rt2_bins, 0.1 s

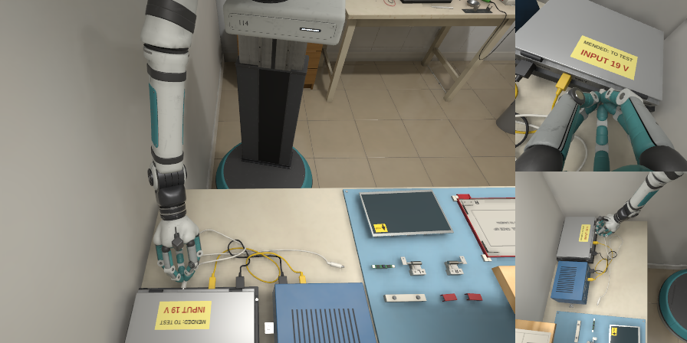R 773 -76 864, 69 25 -68, -15 -87 -47, 9, tips 0 -12 146, 11 -3 145, 7 10 145, -7 12 147, -13 -5 146. Base. Camera 878 130 1525, -55 -11 -82, -20 98 0

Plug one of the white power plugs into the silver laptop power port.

0 127 127 128 137 122 120 204 128 126 128 130 128 128 130 130 128 126 130 128 125 127 128 128 128 128
